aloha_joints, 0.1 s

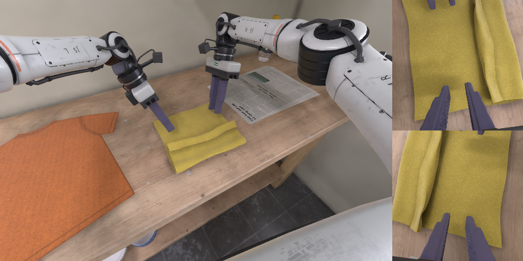R joints 96 20 -115 33 -53 97 -87, 569 -235 199, -29 21 -93, 95 17 -26, 28. L joints 102 -1 -124 48 -32 71 -46, 536 -54 200, -19 -36 -91, -96 -13 26, 28. Torso joints 348. Base. Head -18 48. Camera 145 -24 595, 64 -21 -74, -31 -95 0
[1.785, -0.025, -2.171, 0.838, -0.551, 1.231, -0.807, 0.22, 1.669, 0.343, -1.999, 0.584, -0.923, 1.689, -1.523, 0.22, 0.348, 0.000, 0.000, 0.000, -0.315, 0.838]

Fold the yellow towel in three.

[1.795, -0.021, -2.172, 0.854, -0.554, 1.224, -0.799, 0.22, 1.678, 0.358, -1.997, 0.613, -0.923, 1.680, -1.513, 0.22, 0.349, 0.000, 0.000, 0.000, -0.315, 0.838]
